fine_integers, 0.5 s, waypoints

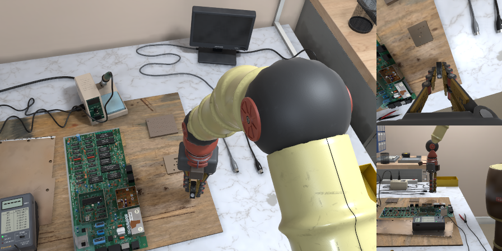R 421 -376 76, 0 0 -100, -90 -44 0, 15. Camera 241 70 1017, 25 -53 -81, -86 -50 6
42103,-37601,7578,26596,-16688,50,1500

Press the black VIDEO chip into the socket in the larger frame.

47487,-33942,9517,16546,-26659,13,943
